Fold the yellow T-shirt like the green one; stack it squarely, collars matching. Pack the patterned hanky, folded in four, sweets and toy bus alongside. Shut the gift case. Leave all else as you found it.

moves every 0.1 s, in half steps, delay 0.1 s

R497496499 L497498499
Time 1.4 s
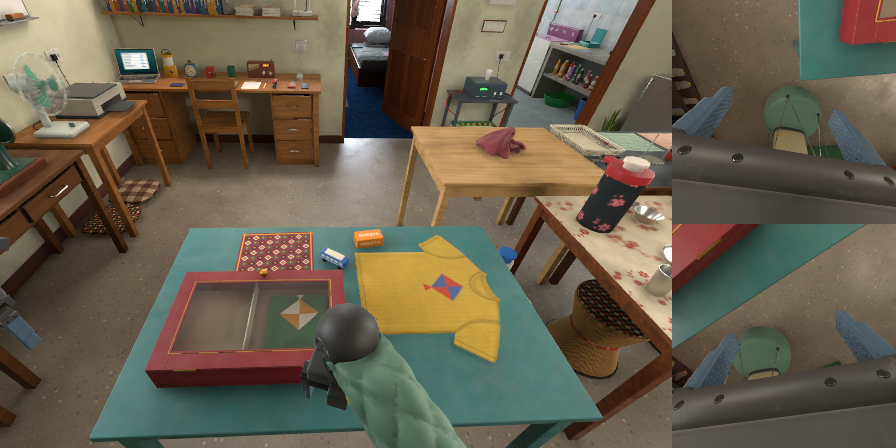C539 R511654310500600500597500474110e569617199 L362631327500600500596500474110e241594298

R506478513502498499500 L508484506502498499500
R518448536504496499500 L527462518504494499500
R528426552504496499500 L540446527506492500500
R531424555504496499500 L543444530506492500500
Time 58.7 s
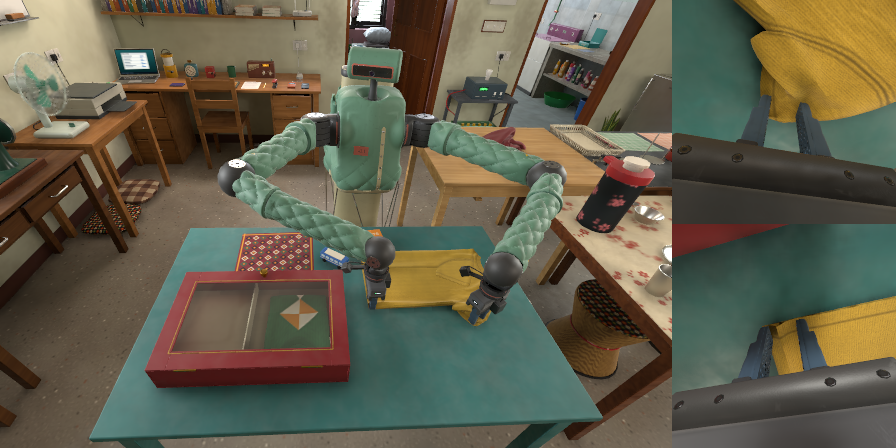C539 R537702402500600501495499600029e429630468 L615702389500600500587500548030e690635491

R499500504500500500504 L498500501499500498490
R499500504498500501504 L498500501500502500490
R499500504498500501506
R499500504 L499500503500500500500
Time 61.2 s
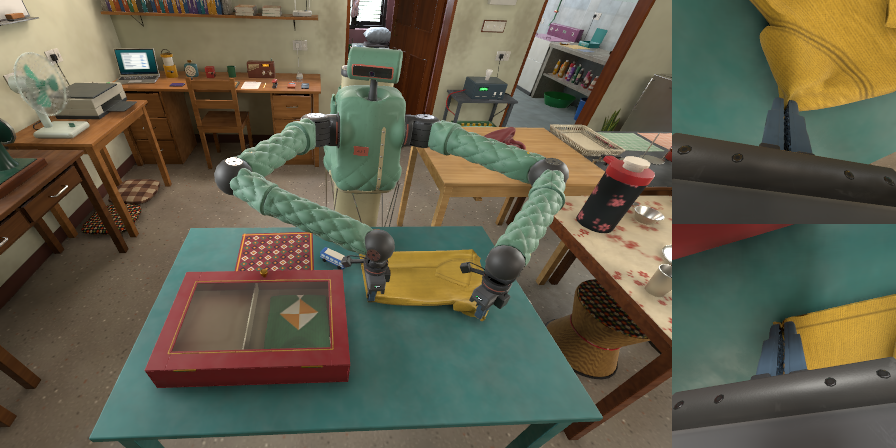C539 R537699405501600496495504600004e426628470 L616694389502600496580500560003e692630493

R499482509492500501500 L506454519493474498500
R499484511492500501500 L507456523493474498500
R497484511492500501500 L509458529493474498500
R497484511491500499500 L505458534492474496500e510482511
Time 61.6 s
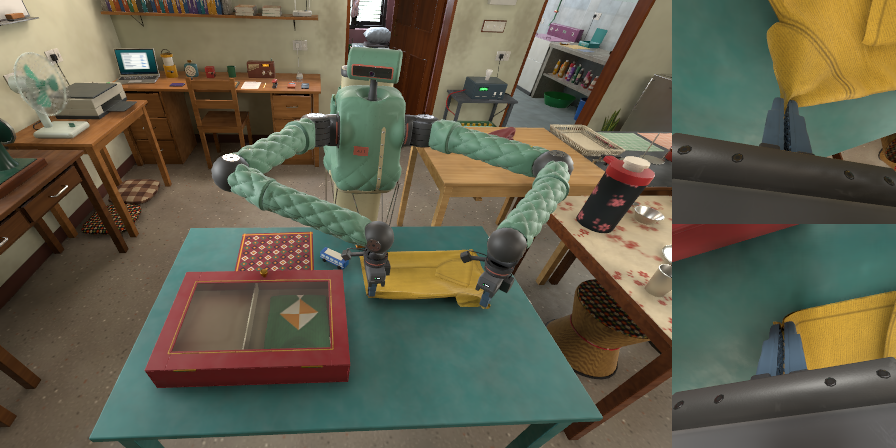C539 R537697407501600490495510599004e425626471 L618686393505600492569502572003e695627496

R498484513491500499500 L506458538493474498500e513482515
R499486515491500499500 L503464541493476498500e513486515
R499488517492500501500e497492503 L500468546491476499500
R497488516492500501500 L497472549491476499500
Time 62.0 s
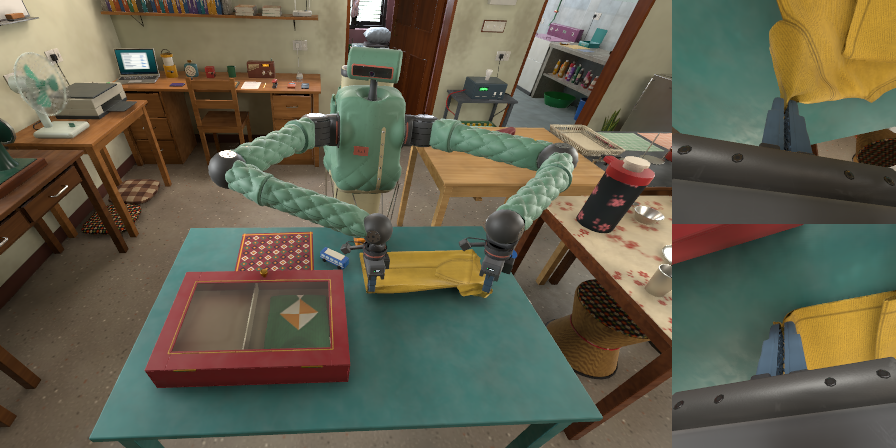C539 R537694409501599484495516599004e422624472 L619679400508599488555506583003e699622501

R497488518492500501500 L498474551492474501500
R497490518491500499500 L498476551492474501500
R498492520491500499500 L496482552491476499500
R498494520491500499500 L495486554491474499500e513494515
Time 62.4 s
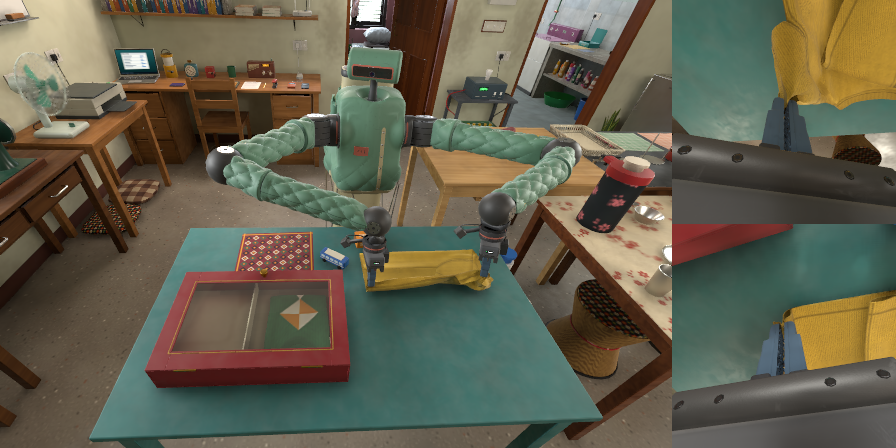C539 R536692413501598478494522597004e420622474 L619674410511598483540511591003e704620507

R498494520492500501500 L495490556492474501500e513496515
R498496520492500501500 L497492556490476501500e516500518
R497498518492500501500 L497498556490476501500e513504515
R497498518491500499500 L497502554492476501500
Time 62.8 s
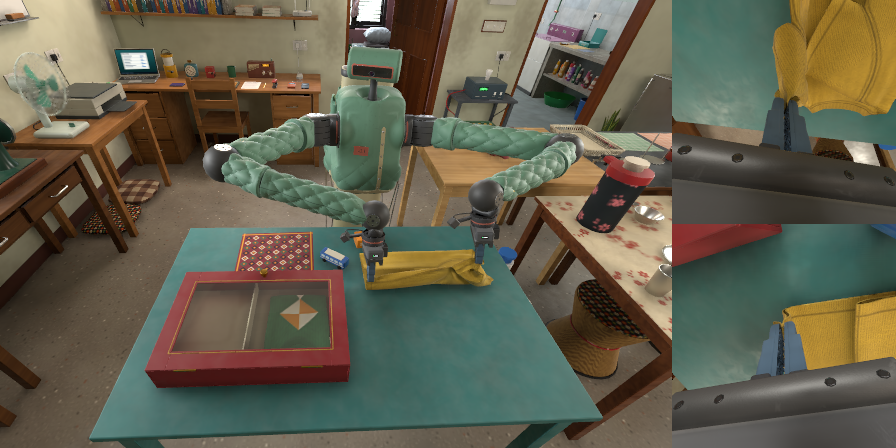C539 R536692417501596472494528596004e417620475 L618672423515596477521519596003e710619514

R497496518491500499500 L497504554492476502500
R497500518491500499500 L497508554490476503500
R497500518492500501500 L496512552489476504500
R497502518492500501500 L495516550490476501500
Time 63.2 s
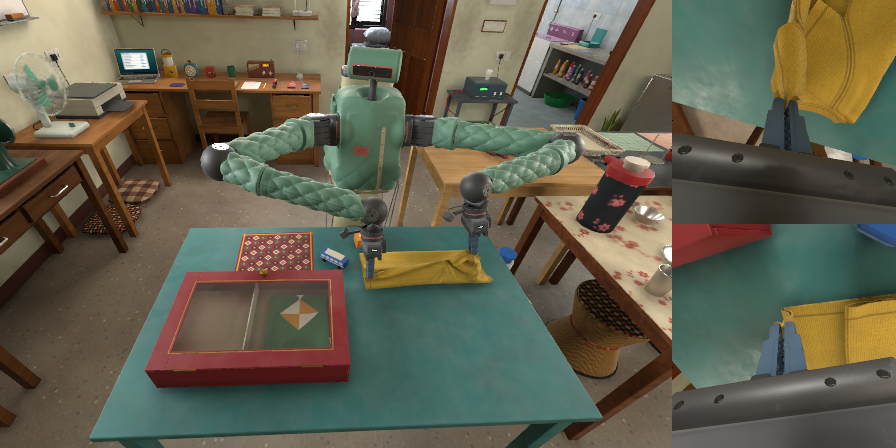C539 R536692420502594466495534594004e415620476 L617674433517595474504526596003e714620518

R499504517491500499500 L497520547490476501500
R499506515491500499500 L495522544489476504500e506510506
R498506513491500499500 L497526541489476504500
R498506513492500501500 L498528539489476504500
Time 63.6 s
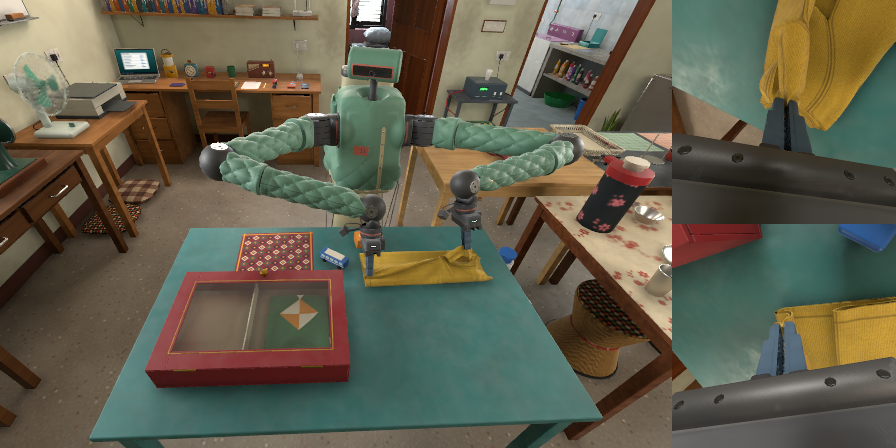C539 R536693423502592460495540592004e414621477 L617679443520593469486534593003e716622521

R498506513492500501500 L499530534489476504500
R497508511491500499500 L497532528489476504500
R497508509491502499500 L495534525489478504500
R496508508491500499500 L496536520487478506500
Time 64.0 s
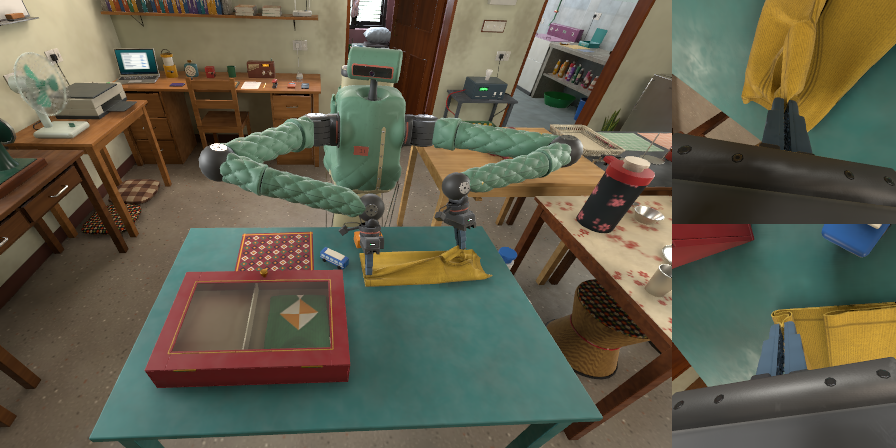C539 R536695425502589455495545589004e413622477 L617685449523591466472540587003e717625522

R497508505492500501500 L497536518487478506500
R499510504492500501500 L500538513487476506500
R499508504491500499500 L499536509489478504500e494520487
R499504503 L497522505492488502500
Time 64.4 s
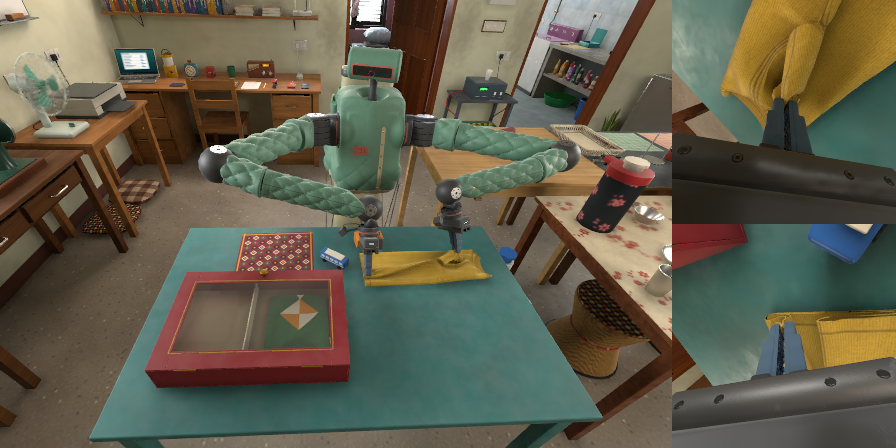C539 R536697426502587450495550587004e413624477 L616693452526589462456546577003e718630522

L496506501496496501500
hold
hold
L499496503
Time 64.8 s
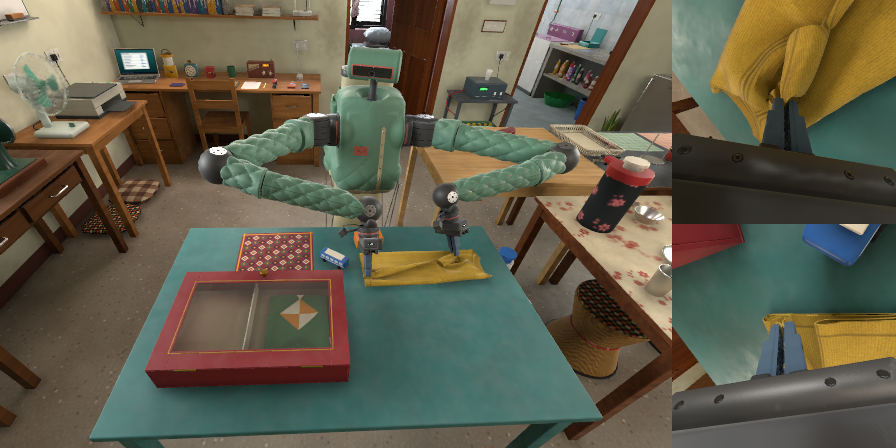C539 R536698426503586448495552585004e413625477 L616697452527588460451548573003e717632521

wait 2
R498498494498502501500 L501496496
R496498489498502501510 L503496489500498500510
R497498490498500501505 L503496491500498500505
R498496494500500500505 L501496496500500500510
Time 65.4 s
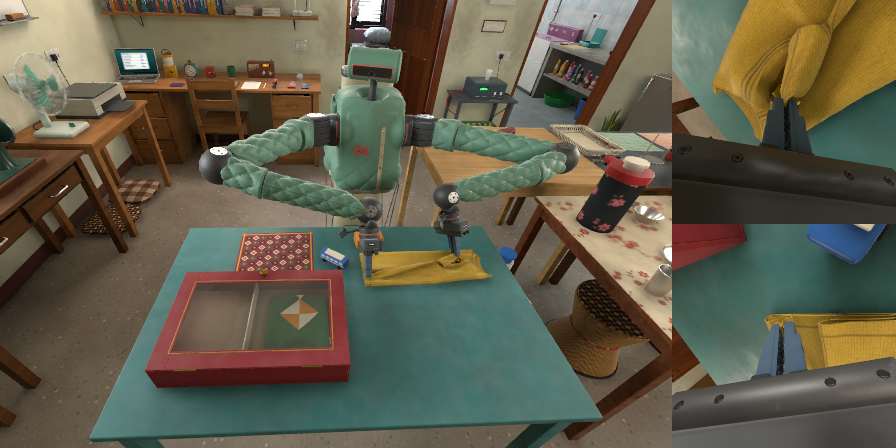C539 R536698425502585448496552585010e413625477 L617696451527588460451548573005e717632521

hold
R498494501500500500515 L500494500499500498510
R498496501
R497496499500500500507 L500496500500500500508
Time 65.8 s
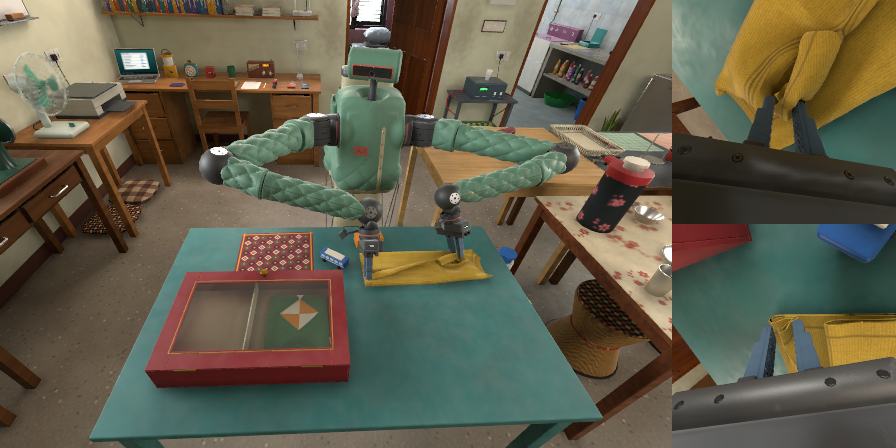C539 R536698424502585448496552585023e413625477 L617696450527588460451548573022e717631521

R499496498 L500496500
R498494501e503498497 L498494501
R497492511e506494498 L492492509
R496490520 L486490521
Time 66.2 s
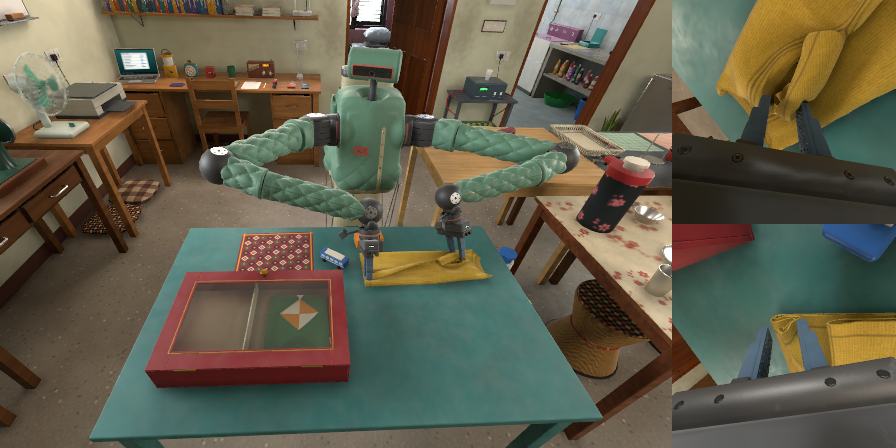C539 R536697423502585448496552585030e413623477 L617696450527588460451548573030e717631521

R498488526 L483488526
R498486526 L483484526
R498488526 L483488526
R498488526 L483486526
